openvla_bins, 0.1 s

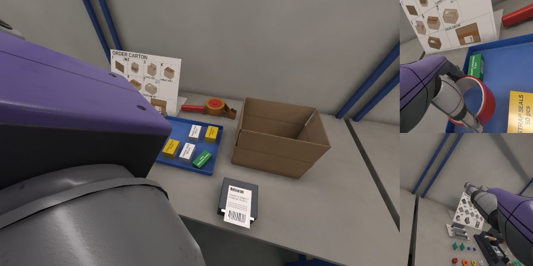R 581 240 147, 33 30 90, 57 -82 6, 30, tips 55 104 74, 26 144 97, 4 153 102, -18 147 95. L -212 6 679, 2 71 70, 36 65 -67, 87, tips 15 4 125, 21 -98 126, 4 -96 125, -13 -94 122. Base. Head 51 48. Camera 601, 0 -67 -74

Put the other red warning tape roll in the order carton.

128 128 128 128 128 128 78 128 128 128 128 128 128 128 128 128 128 128 128 139 120 119 128 131 130 187 128 128 128 128 128 128 128 128 128 128 128 128 128 128 128 128 128
